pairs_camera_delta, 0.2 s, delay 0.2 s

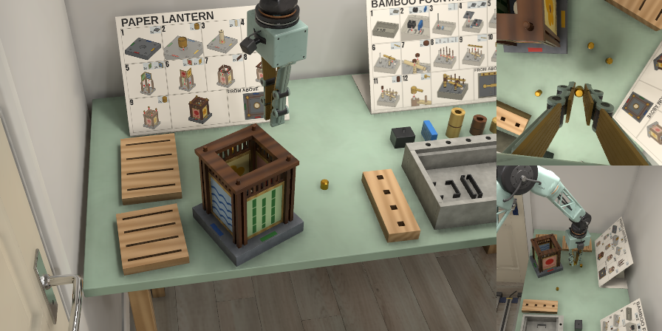R 59 -120 1437, 0 75 67, -47 -59 66, 18. Base. Camera 1019, -1 -75 -66

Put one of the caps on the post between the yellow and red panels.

position x=-22 y=-28 z=-90 rotation rx=-0.7 ry=+4.6 rz=+3.6 grip=-16 | base forward=+0 left=+0 turn_left=+0.0
